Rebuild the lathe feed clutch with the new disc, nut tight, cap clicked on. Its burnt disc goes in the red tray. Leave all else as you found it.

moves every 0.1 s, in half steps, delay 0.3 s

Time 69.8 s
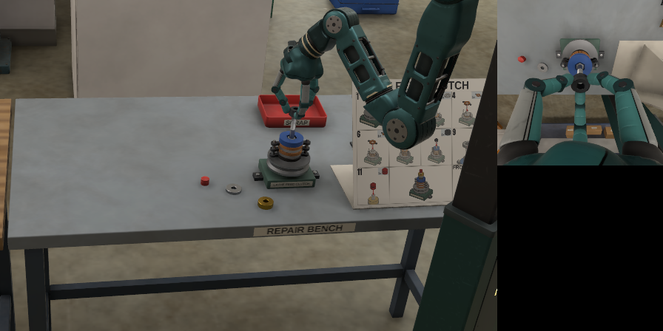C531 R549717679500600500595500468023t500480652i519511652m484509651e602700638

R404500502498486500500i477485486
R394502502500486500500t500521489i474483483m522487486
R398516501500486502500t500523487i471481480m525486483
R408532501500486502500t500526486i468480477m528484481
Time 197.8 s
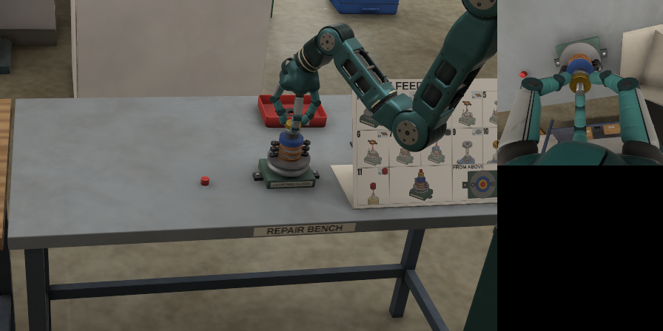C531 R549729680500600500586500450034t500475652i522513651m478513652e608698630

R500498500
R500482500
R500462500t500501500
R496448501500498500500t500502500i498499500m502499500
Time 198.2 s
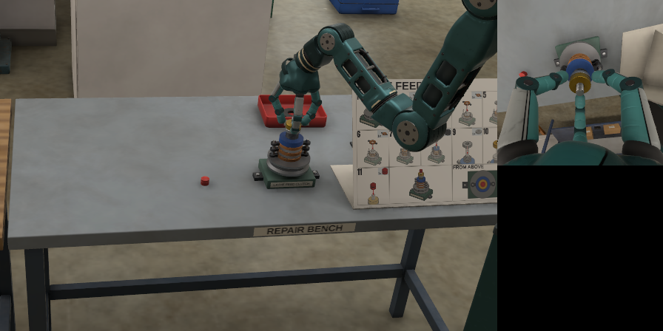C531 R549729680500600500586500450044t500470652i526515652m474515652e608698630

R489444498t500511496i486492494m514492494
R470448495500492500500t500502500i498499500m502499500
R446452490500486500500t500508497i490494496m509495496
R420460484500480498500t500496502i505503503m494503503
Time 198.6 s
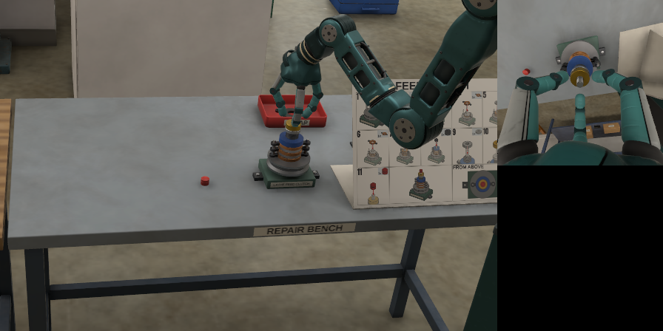C531 R549721680500600500587500450041t500471652i525515652m475514652e605697633

R404466477500478500500
R395486473500478500500
R395506471500480500500
R398526468500482500500
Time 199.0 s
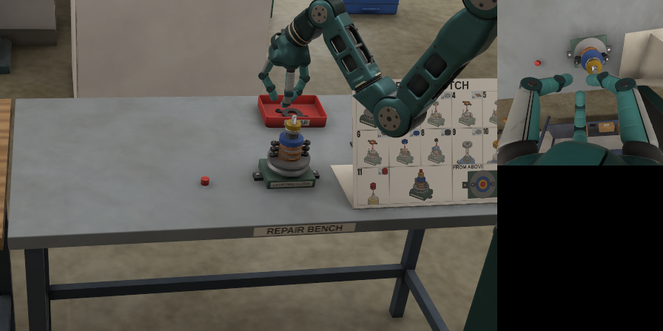C531 R536711677500600500592500460029t500476651i519511651m480511650e593691638

R402540468499484502500
R413560471499484502500
R429578478500484502500
R451596485501484504500
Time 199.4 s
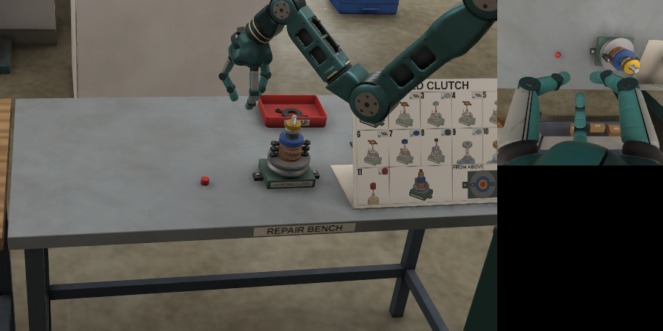C531 R515714671501600500596499473038t500473652i523514652m476514652e581685638

R471606490501484504500
R489610496501486504500
R498606500500488502500
R502588501500492502500
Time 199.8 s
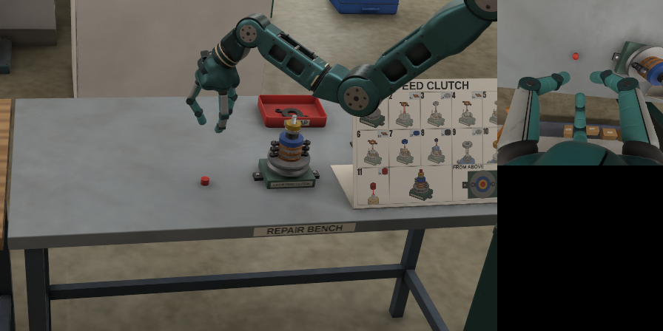C531 R502727667501600500599499484038t500473652i523514652m476514652e577683637

R500564502500494502500
R502536501
hold
R502502501
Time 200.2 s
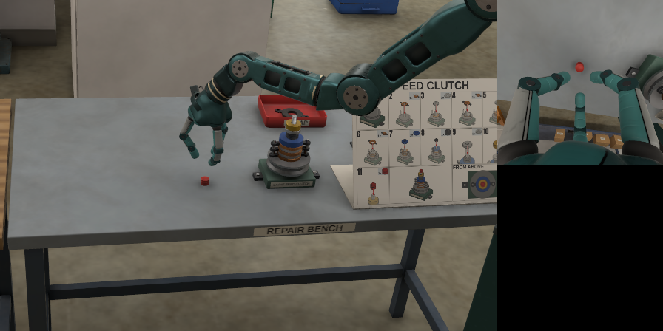C531 R500750666501600500600499493038t500473652i523514652m476514652e576682637

hold
R500502500t500501500i499499500m501500500
R500510500t500503499i496498499m503498499
R498524499t500501500i499500500m500500501
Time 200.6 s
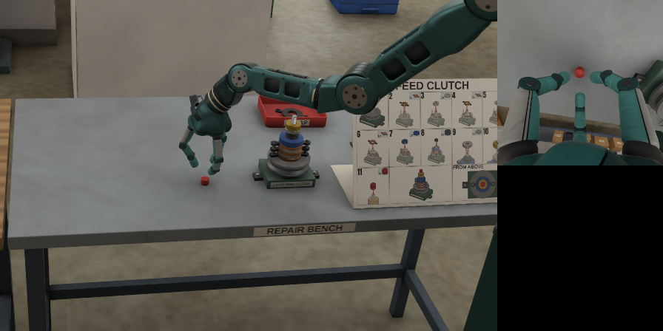C531 R500753666500600500600500494038t500473652i523514652m476514652e576683638

R498532500t500503499i495497498m504498498
R500534500t500509497i488493495m512493495
R500532500t500500501i499499500m502499500
R500530500i505503502m496502502
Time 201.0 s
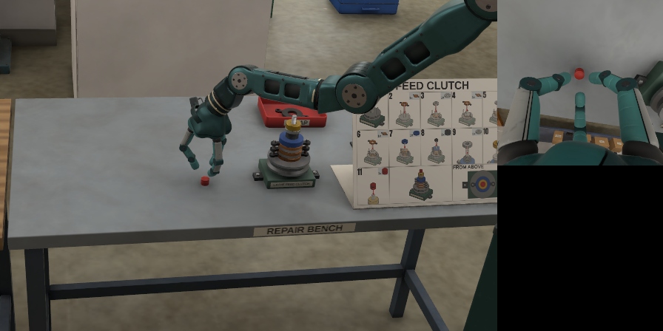C531 R500756666501600500600499494034t500474652i521512652m477513652e575681638

R498520500
R500508500
hold
Rt500502500i499500501m501500501
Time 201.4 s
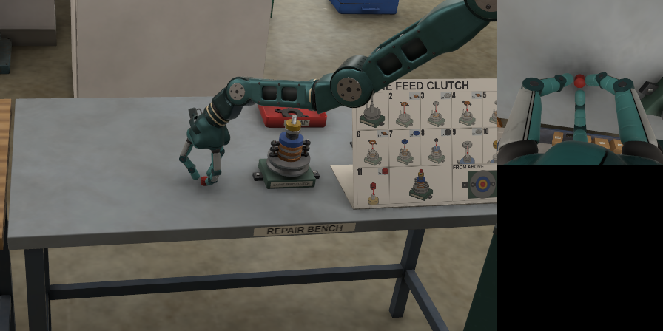C531 R500762666501600500600499494027t500477652i518510651m482511651e573679639

Rt500506500i496498501m503498501
Ri496498500m504498500
Rt500506500i495497500m505497500
Rt500506500i495497500m505497500
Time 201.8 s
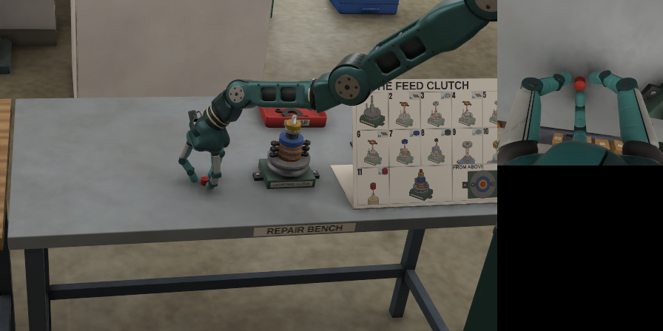C531 R500763666500600500600500494033t500476653i522512653m478513653e572679640

Rt500505500i495497500m505497500
Rt500506500i495497500m505497500
Rt500503499i496498498m504498498
Rt500509495i487493493m512493493
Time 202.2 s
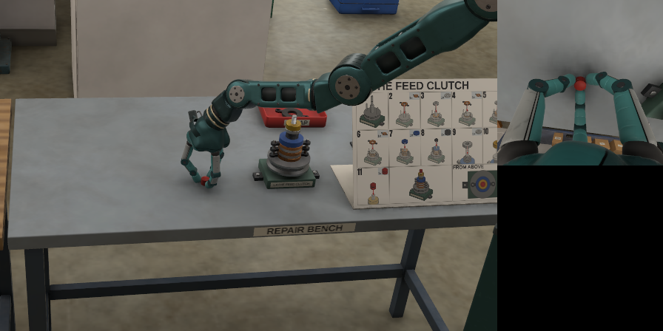C531 R500763666500600500600500494020t500483653i517510653m483510653e572679639

Rt500515491i479488487m520488487
Rt500518489i477487484m523487484
Rt500517490i477487484m523487485
Rt500516491
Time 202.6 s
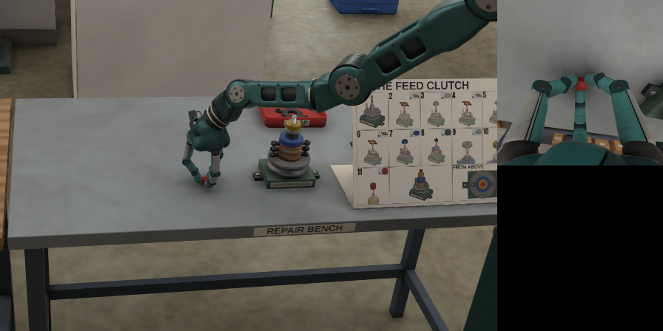C531 R500763666500600500600500494015t500486652i514508653m486508653e572679639

hold
Ri478487485
hold
R500484500
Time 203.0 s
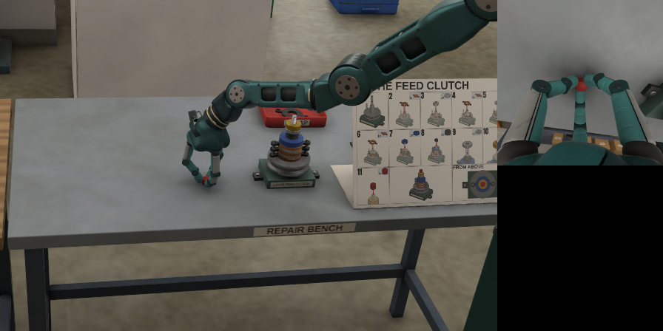C531 R500763666500600500600500494013t500487652i514508652m486508652e572679639

R500462500
R500434500500502500500
R500412500500504500500
R502398500500506500500
R502392500500506500500
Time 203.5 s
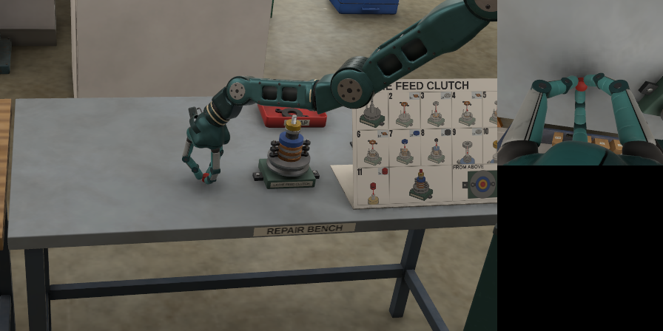C531 R500758666500600500600500494013t500487652i514508652m486508652e576682638

R505392503500506498500
R513396503500506498500
R531410509500508498500
R553426514500510498500
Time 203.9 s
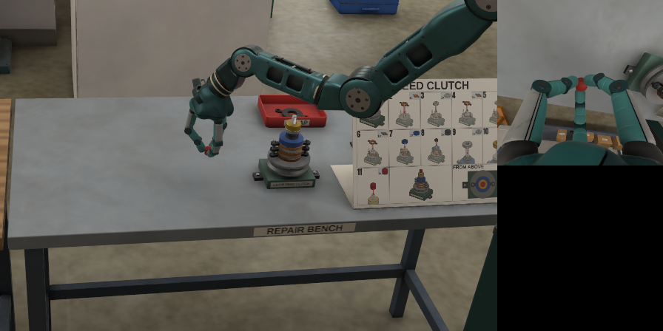C531 R500739666499600501599501490013t500487652i514508652m486508652e578684637

R575450521498510499500
R593470528498510499500
R603488529500512498500
R606498531500512498500
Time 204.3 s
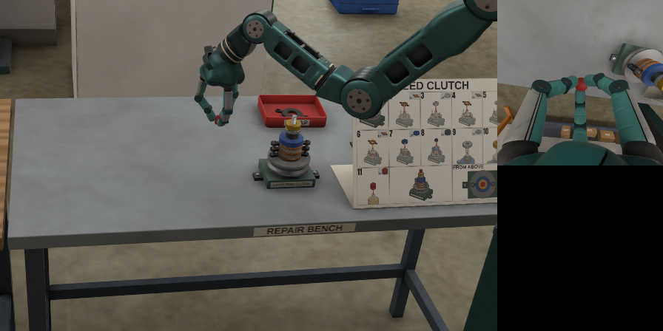C531 R508719668499600501599501483013t500487652i514508652m486508652e582686638

R606502531500512498500
R604502531500510498500
R590502526500510498500
R573504522500508498500
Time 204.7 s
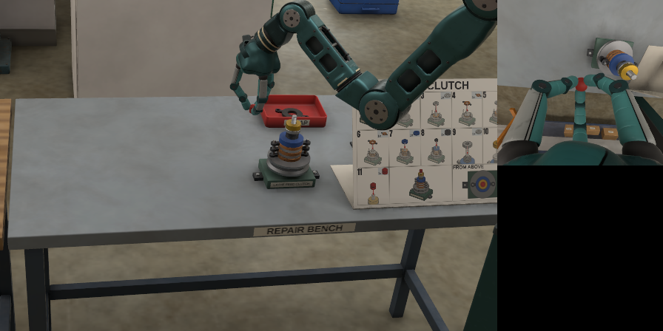C531 R527716674499600500597501476013t500487652i514508652m486508652e592691637

R546510514
R524518507500502498500
R509516502
R502508501
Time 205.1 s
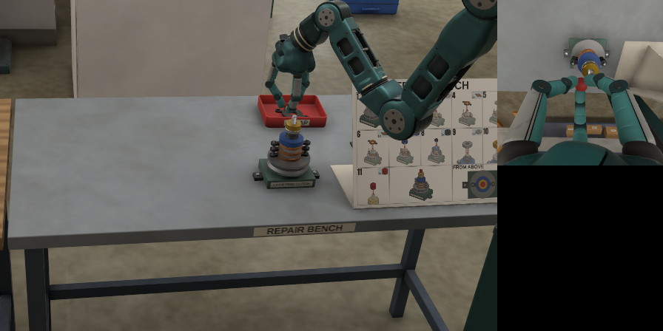C531 R547717680499600500595501469013t500487652i514508652m486508652e604696636

hold
Ri477488485m523488485
Ri477488485m523488485
R498502500i477488485m523488485
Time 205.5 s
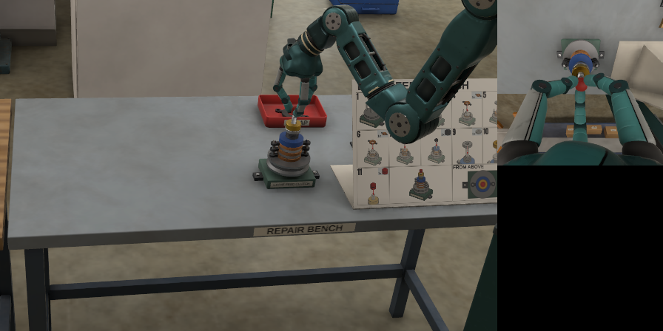C531 R549719680500600500595500468013t500487652i514508652m486508652e605696635

R497502503i477488485m523488485
R497506503i477488485m523488485
R499510502i477488485m523488485
R500512500i477488485m523488485
R502508500i477488485m523488485
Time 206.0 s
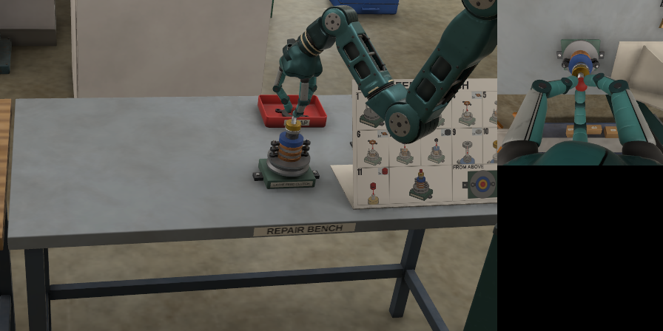C531 R549719680500600500595500468013t500487652i514508652m486508652e605696635

R502506500t500515492i477488485m523488485
Ri477489485m523488485
Ri477489485m524488485
Ri477489485m523488485
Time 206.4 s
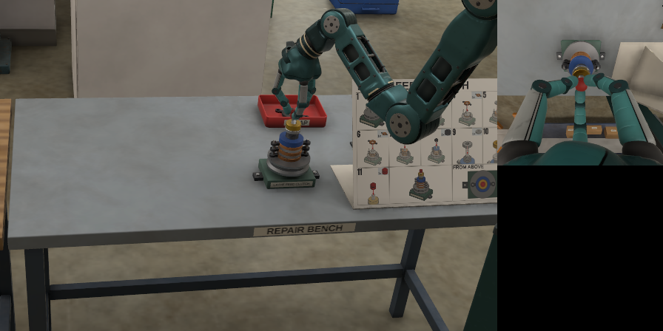C531 R549721681500600500595500468013t500487652i514508652m486508652e605696634

R500500500t500517490i475488483m525487483
R500504500t500526483i465482471m535481471
R500510500t500527482i464481470m536480469
R500514500i464481469m537480469
R500514500i464481469m537480468
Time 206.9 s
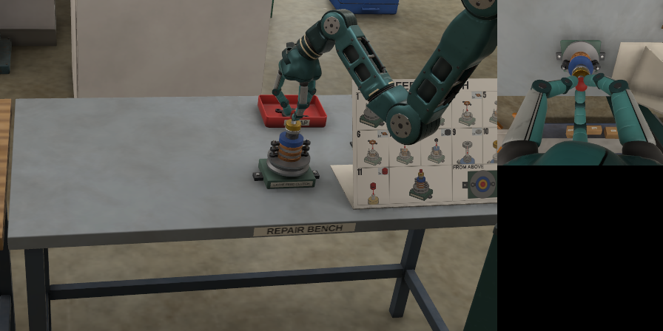C531 R549722681500600500595500468013t500487652i513508652m486508652e606697634

R500514500i464481470m537480469
Ri464481470m537480469
Ri464481470m537480469
Ri464482470m537480469
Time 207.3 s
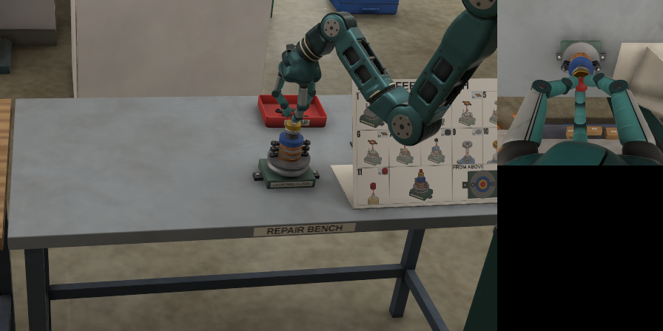C531 R549723680499600500595501468012t500488651i513508651m486508652e606697634

Ri464482470m537480469
R500508502i464482470m537480469
R500504502i464482470m537480469
R500498502i464482470m537480469
R500494502t500522486i468484476m533483475
Rt500510495i485493492m515492492
Rt500499500i499500500m501500500
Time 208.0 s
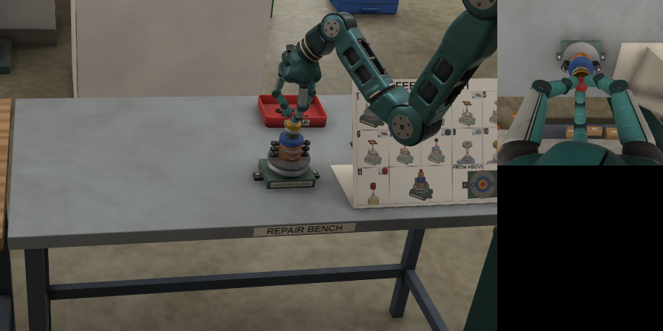C531 R549723680500600500595500468012t500488651i513508652m486508652e606697634

Rt500499500i501500500m499500500
Rt500499499i501501499m499500499
Rt500499499i501501499m499500499
R500498500t500496500i503502500m498501499
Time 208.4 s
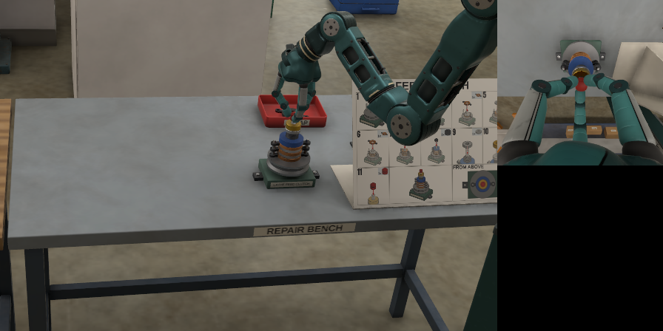C531 R549723680500600500595500468016t500486652i514508652m484509653e606697634

Rt500488501i509505500m492505499
Rt500488501m491505499
Ri506503500m494503500
Rm498501501
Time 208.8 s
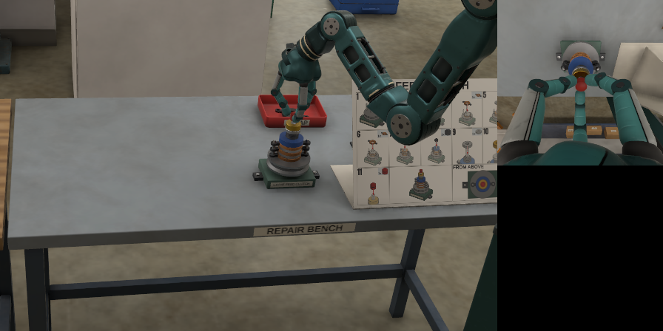C531 R549722681500600500595500468022t500483651i517510652m482511652e606697634

hold
Rt500497500i503502500m499501500
R501486498t500491501i507504501m494503500
R503464497t500487501i512507501m489506500
R512440489503500503500t500485500i513508500m487507500
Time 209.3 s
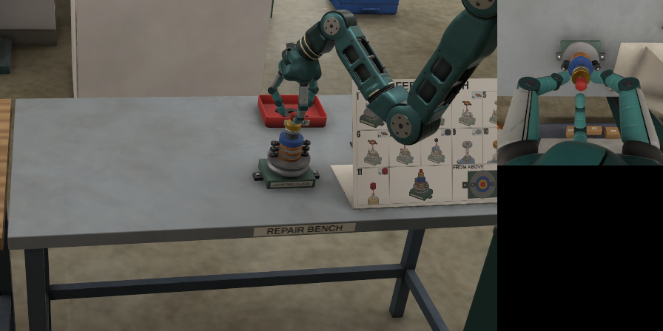C531 R549722681500600500595500468040t500472652i524514652m475515653e606697634

R524424480506500509500
R536416469511500512500
R541418464513500513500i502501500
R537434467511500514500
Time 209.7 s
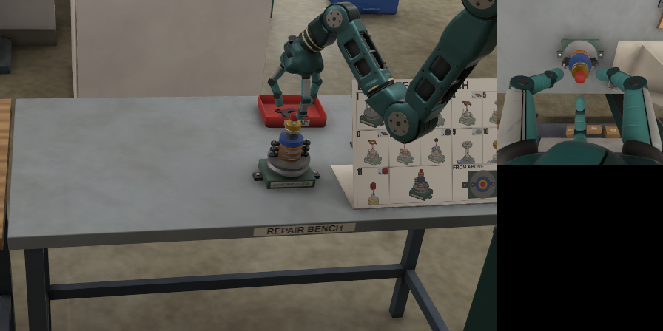C531 R550713679498600502595502468068t500457653i536521653m464521653e605696635

R527454475509500510500
R513476487
hold
hold
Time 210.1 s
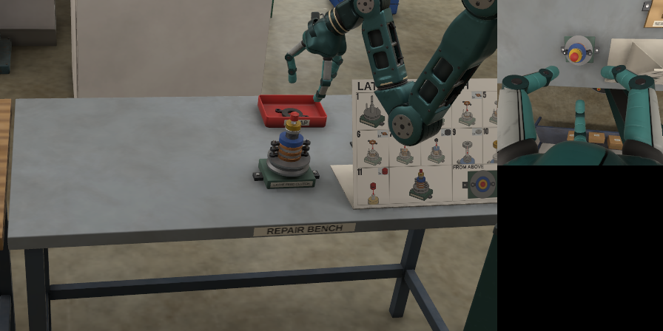C531 R558698673488599511594515469075t500454652i540523652m460523653e608697633

hold
hold
hold
hold
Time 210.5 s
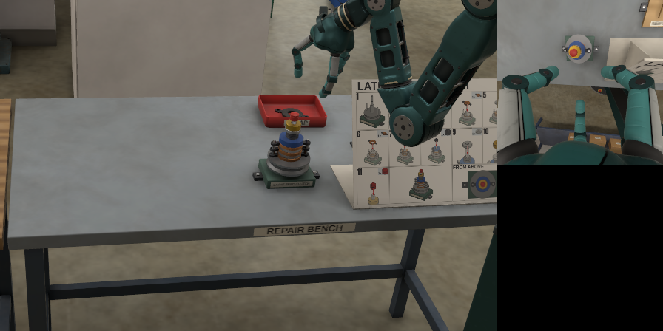C531 R558696672487598511594516469075t500454652i540523652m460523653e607697634

hold
hold
hold
hold
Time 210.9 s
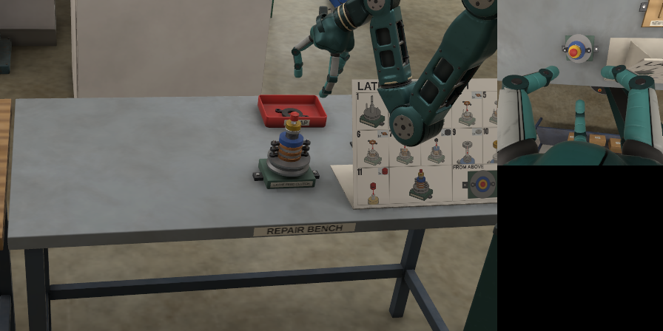C531 R559696672487599511594516469075t500454652i540523652m460523653e607697634

hold
hold
hold
hold
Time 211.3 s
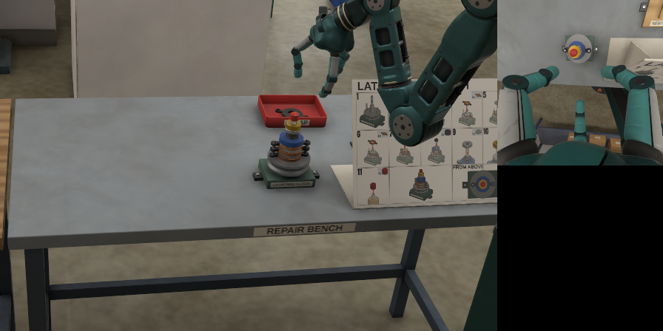C531 R559696672487599511594516469075t500454652i540523652m460523653e607697634

hold
hold
hold
hold
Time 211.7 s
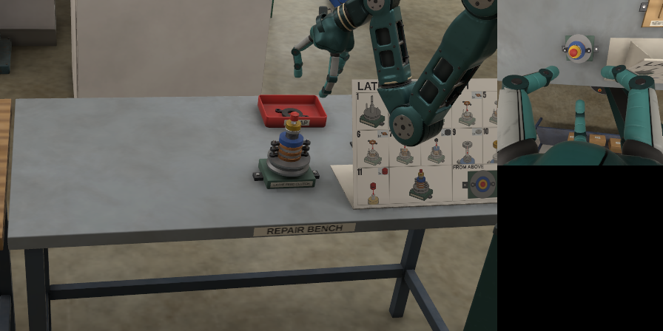C531 R559696672487599511594516469075t500454652i540523652m460523653e607697634

done
